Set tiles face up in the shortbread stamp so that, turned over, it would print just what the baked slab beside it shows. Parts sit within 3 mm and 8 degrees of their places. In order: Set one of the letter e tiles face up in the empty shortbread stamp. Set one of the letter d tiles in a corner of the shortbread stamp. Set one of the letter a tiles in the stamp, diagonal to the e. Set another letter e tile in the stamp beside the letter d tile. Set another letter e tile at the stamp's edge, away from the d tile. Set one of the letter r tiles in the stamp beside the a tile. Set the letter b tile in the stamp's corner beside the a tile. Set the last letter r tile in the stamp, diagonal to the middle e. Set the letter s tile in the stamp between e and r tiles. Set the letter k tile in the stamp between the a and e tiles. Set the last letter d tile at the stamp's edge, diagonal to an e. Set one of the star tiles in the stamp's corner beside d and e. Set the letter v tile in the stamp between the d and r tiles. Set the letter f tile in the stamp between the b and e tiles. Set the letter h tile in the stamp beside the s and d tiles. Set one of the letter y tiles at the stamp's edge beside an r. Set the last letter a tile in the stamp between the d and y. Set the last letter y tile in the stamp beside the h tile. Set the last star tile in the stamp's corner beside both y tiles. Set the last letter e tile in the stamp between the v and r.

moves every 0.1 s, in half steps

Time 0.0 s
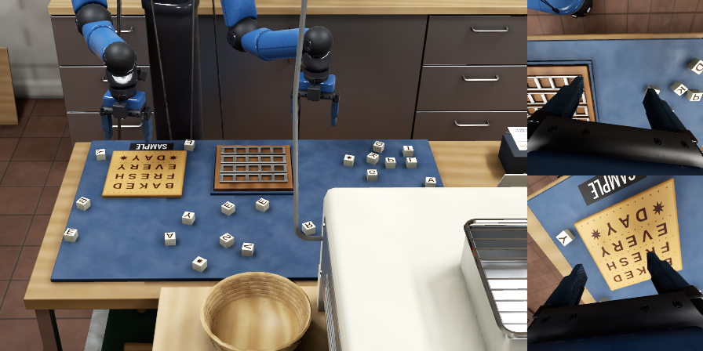C535 R410769670500600500598500483094e380721743 L529769693500600500598500482094e482734753

hold
B501503502
B504512506
B508525511
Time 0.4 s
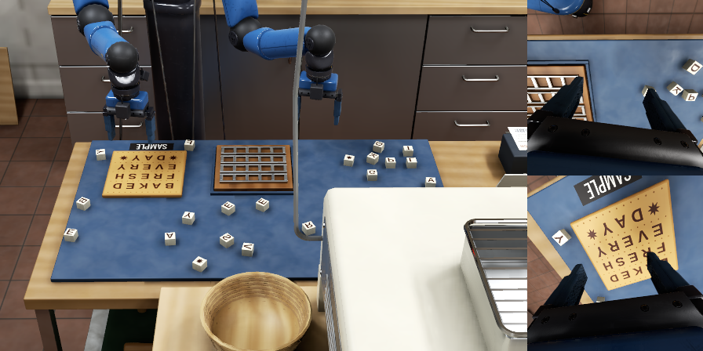C535 R413769669501600500599499484094e382721742 L532768693501600500599499484094e484734752

B512537517
B515547522
B518554525
B519559527
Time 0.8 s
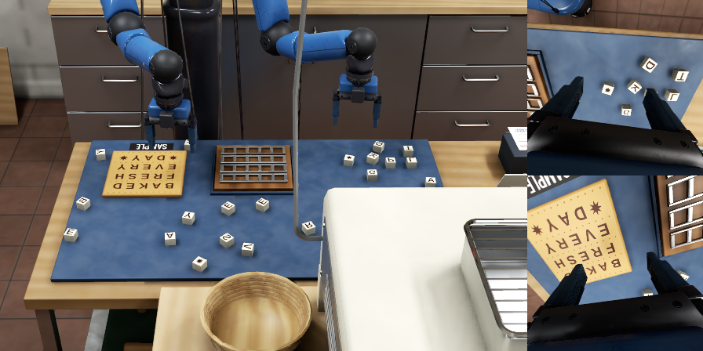C535 R444769658500600500600500491094e404721731 L561769691500600500600500491094e505734748

B519560529
B518558528
B517554526
B515548523
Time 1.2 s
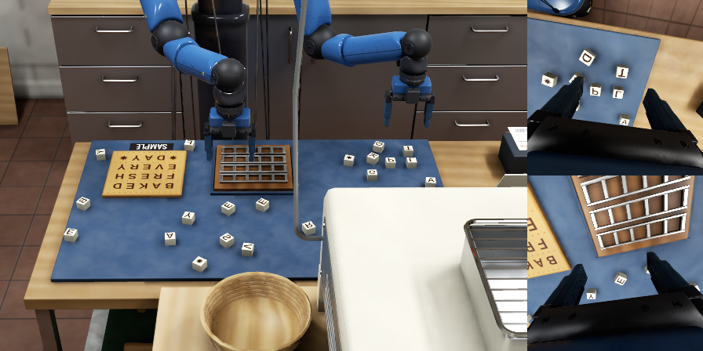C535 R476769650500600500600500498094e434721717 L590769691500600500600500498094e534734743

B512540519
B509530515
B506518509
hold
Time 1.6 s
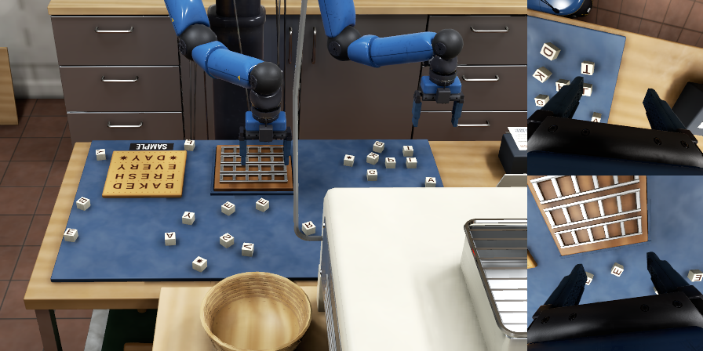C535 R497769646499600500600501503094e452721712 L610770693499600500600501503094e550734742

hold
hold
hold
hold
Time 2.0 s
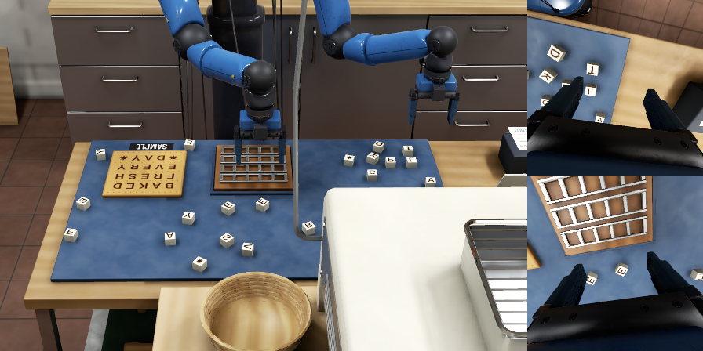C535 R494769646500600500600500503094e451721712 L607768693500600500600500503094e549734742

hold
hold
hold
hold
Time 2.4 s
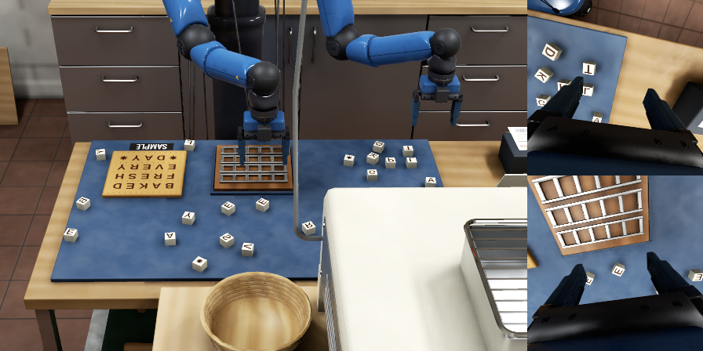C535 R496769646500600500600500503094e451721712 L608769693500600500600500503094e550734742

hold
R497502493500508500460 L482502502500506500460
R501510484500520500460 L462510505500516500460
R501520467500540500460 L430522510500530500460
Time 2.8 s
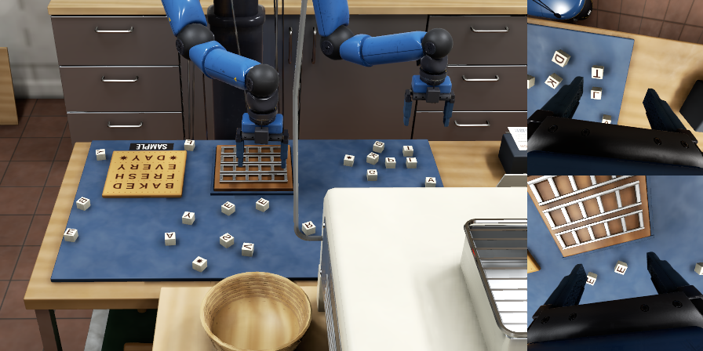C535 R495770644500600500600500496094e452720711 L604770694500600500600500497094e546735744

R498532454500556500500 L402532512500544500500
R497544449500562500500 L385544515500550500460
R495552451498560499464 L388550514500546500471
R498542464498546499500 L417542510500534500500
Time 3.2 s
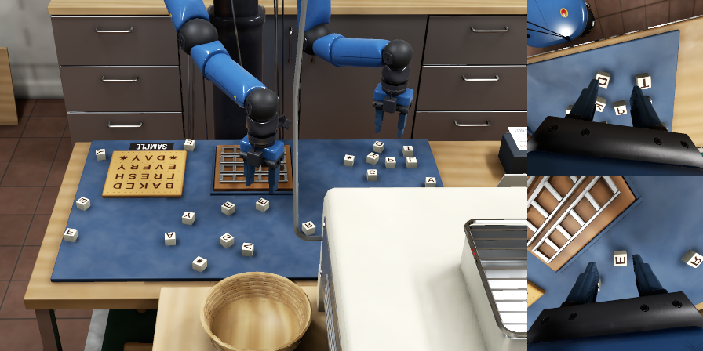C535 R495779634500600501588501453054e454713702 L581779696501600500593499464050e531738756

R500526478498528499500 L451528507499522502500
R502512490498514499500 L479514502499510502500
L494504501
hold
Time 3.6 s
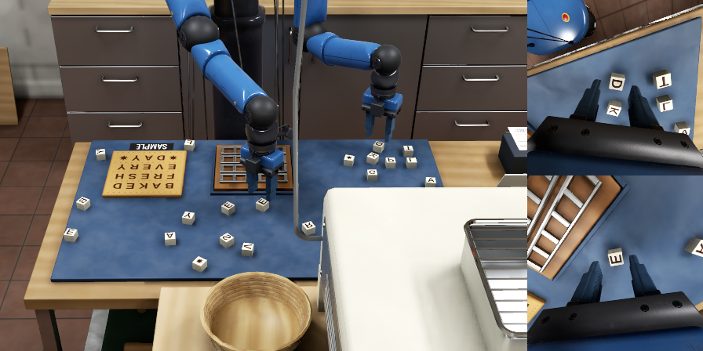C535 R495783631500600500581500442044e455709699 L574783697500600500589500454044e528738761

R497500500
hold
hold
hold
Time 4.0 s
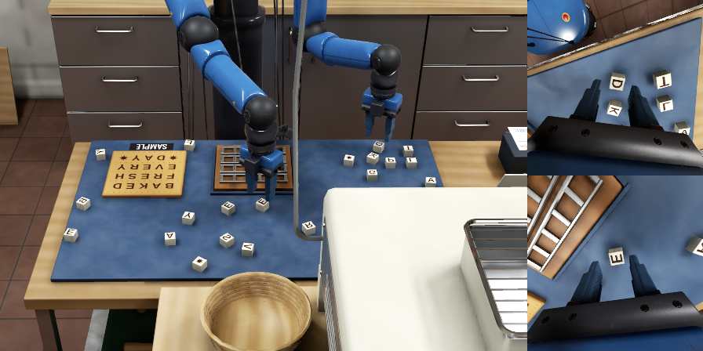C535 R495783631501600500581500442044e455710699 L574783697500600500589500454044e528738761

hold
hold
hold
R502498501
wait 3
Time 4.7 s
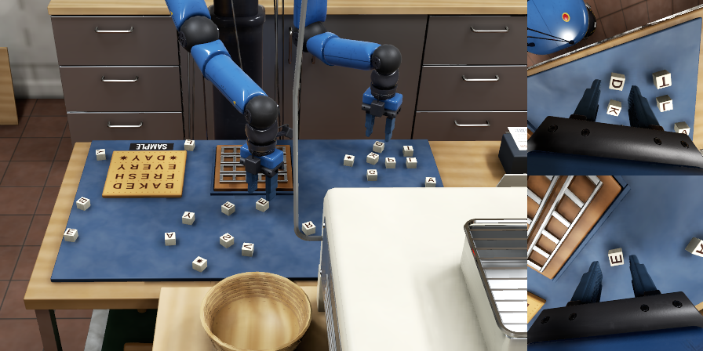C535 R495783631500600500581500442044e455710699 L574783697500600500589500454044e528738761

R503516500
R503530500
R500530500
R501522498 L500500500
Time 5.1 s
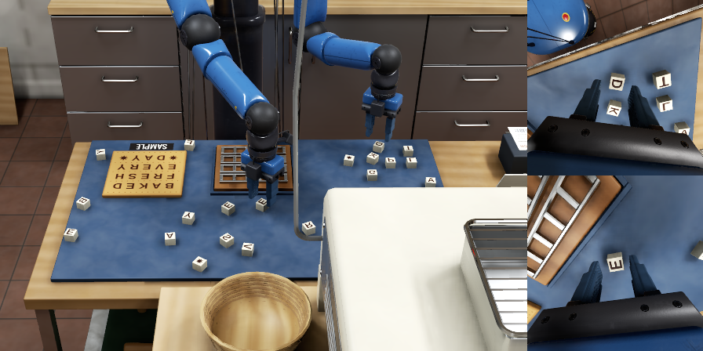C535 R496787631500600500581500442044e456707697 L574783697500600500589500454044e528738761

R500516500
R500512500500500500460
R500506500500500500460
R500500500500500500460
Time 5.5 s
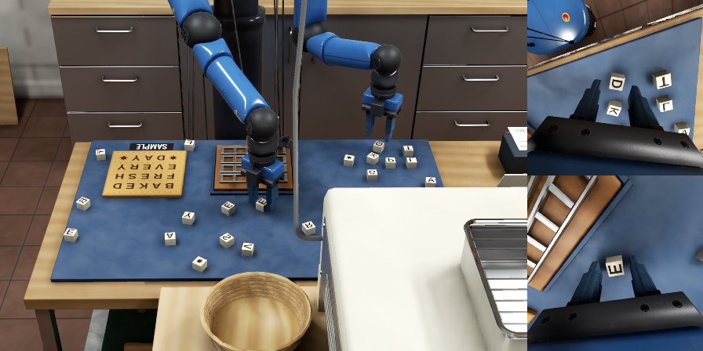C535 R496791631500600500581500442044e457705696 L574783697500600500589500454044e528738761

hold
R500498500500500500469
hold
R500496500
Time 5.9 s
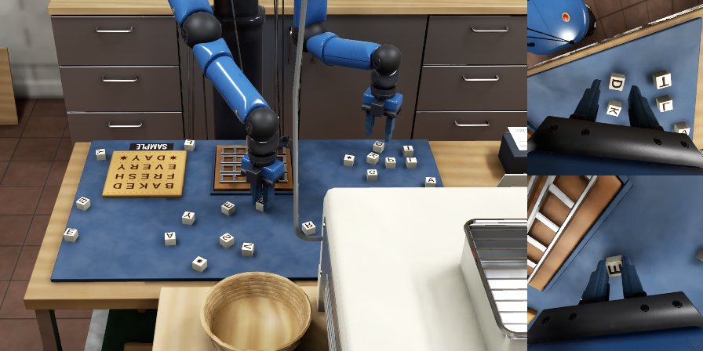C535 R496790631500600500581500442023e457705696 L574783697500600500589500454044e528738761

R500482500
R499466504
R497458518500512500500
R494458537500528500500
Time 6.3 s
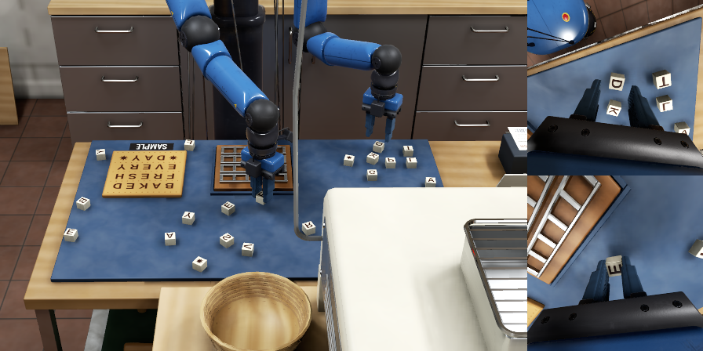C535 R496784632500600500579500439023e455711700 L574783697500600500589500454044e528738761

R489462565502550501500
R483470591502568501500
R482484607502580501500
R482500617502586501500
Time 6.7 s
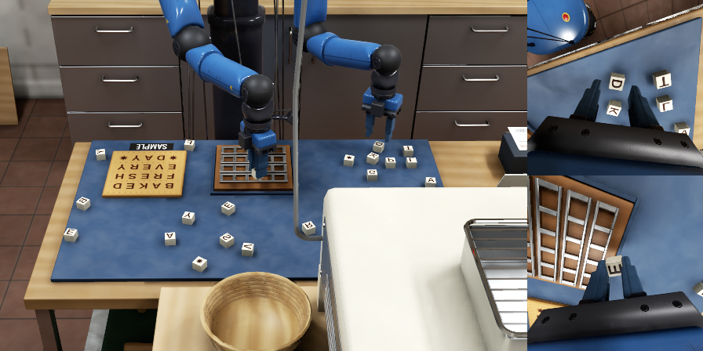C535 R493778647500600500550500413023e448725716 L574783697500600500589500454044e528738761

R483508601502576501500
R489510568500552500500
R495508535502528501500
R498504513
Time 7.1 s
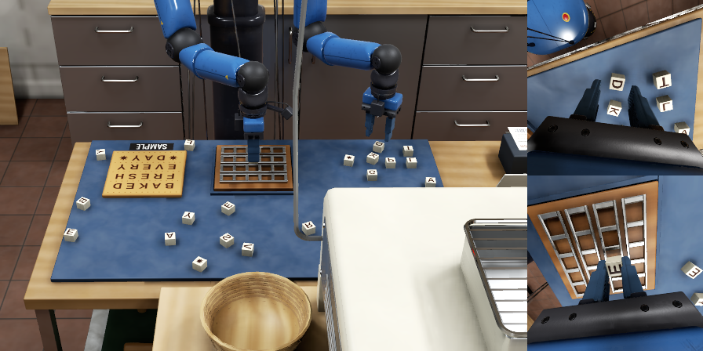C535 R489779666500600500503500400023e442732729 L574783697500600500589500454044e528738761

hold
hold
R500502500 L500502500
R500514500 L500516500
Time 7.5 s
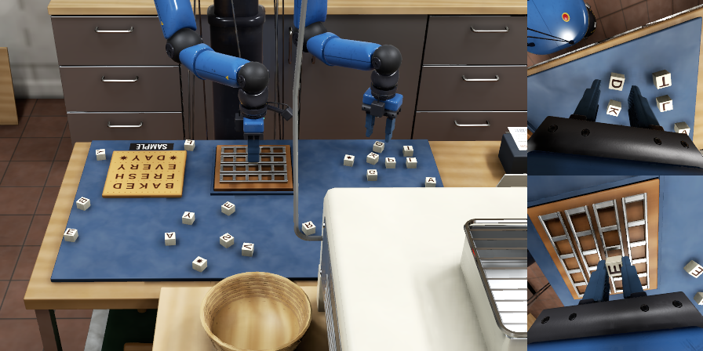C535 R490780666500600500502501400023e442732729 L574783697500600500589500454044e528738761

R501528498 L503530500
R501530498 L503530500502500501500
R501522498498500499500 L501522498
R500516500 L500516500
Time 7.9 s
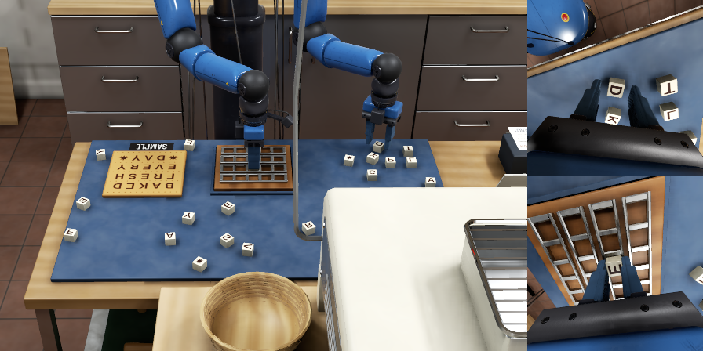C535 R490785666500600500503500400023e442732729 L574789696500600501589501454044e528738761

R500514500500500500510 L500512500500500500460
R500514500500500500509 L500506500500500500460
L500502497500500500460
L501502496500500500462
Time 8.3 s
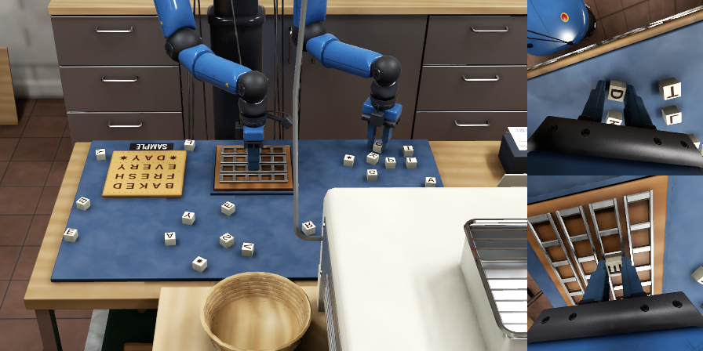C535 R490787666500600500502500400025e442732729 L574791697500600500589500454024e528738761

hold
hold
R500494503 L499496502
R500480500 L499482502
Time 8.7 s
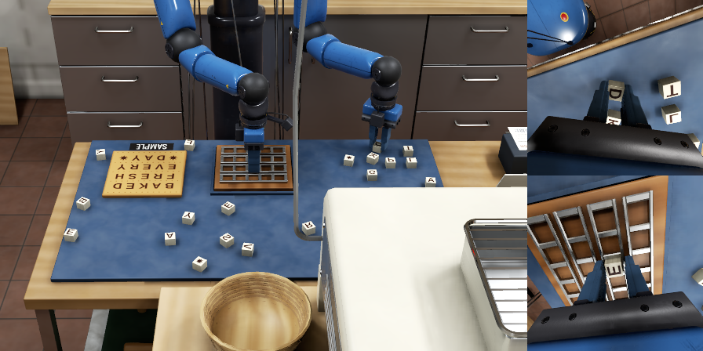C535 R490787666500600500502500400032e442732729 L574790696500600500589500454023e528738761

R500468497 L498466499
R491466489502494501500 L490458493500490500500
R480470476500482503512 L476456486500478500500
R464480453498466506500 L452464471500460500500
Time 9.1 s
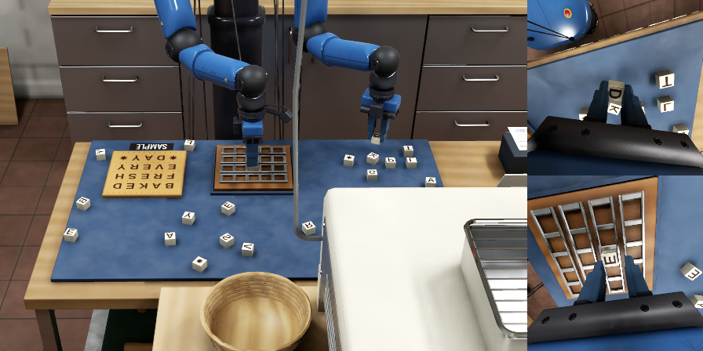C535 R488780663499600500509500400032e442731727 L572782695500600500592500462023e528738760

R449492433499452509500 L431474459500440500500
R438496418498442510500 L415484451500428500500
R432496409495436511500 L408490446499422502500
R430498405492434511500 L405496444499418502500
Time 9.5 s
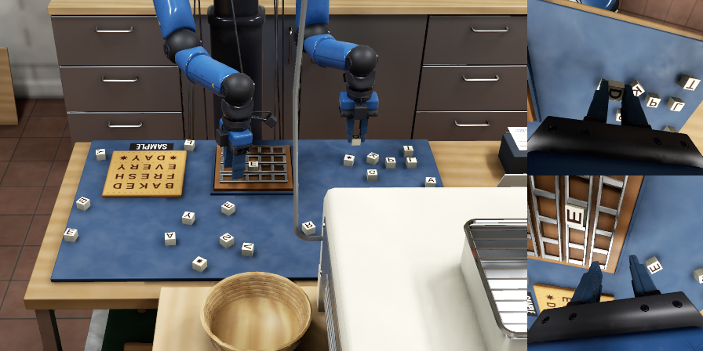C535 R475779646493600496549500413044e442728718 L555778685501600500599499512023e530738758

R432500406492434511500 L404498445499416502500
R432502406490432510500 L402498444499416502500
R431504403489430509500 L401500443499414502500
R431506400488430506500 L399504442499412502500
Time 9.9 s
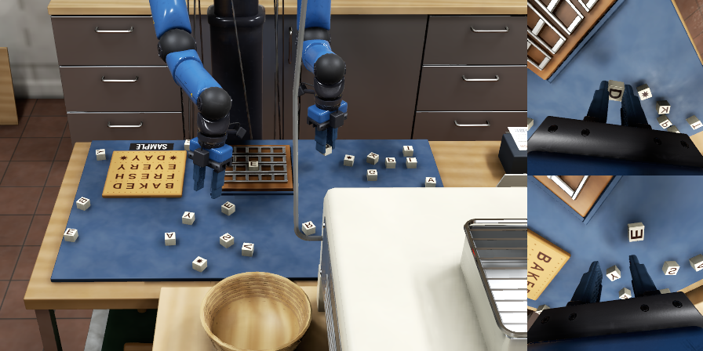C535 R461779625490598485585500448044e439723709 L534778672501600500572499569023e530738749

R430508398487428505500 L396506440499410502500
R434510403485432504500 L400506440499414502500
R441510413487438501500 L412506448499424502500
R455508432490450500500 L431506459499440502500
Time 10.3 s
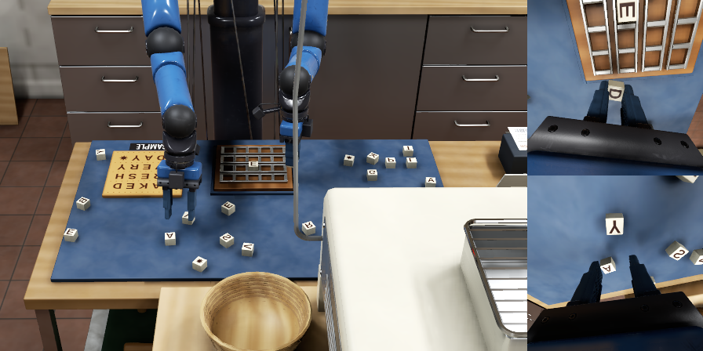C535 R446782603499596473600500496044e432716697 L513779660501600500518499598023e525736737

R472504456493468500500 L455504474499460502500
R489500478496484499500 L476502488499478502500
R499498492496494499500 L492500497
L500498500500498500500
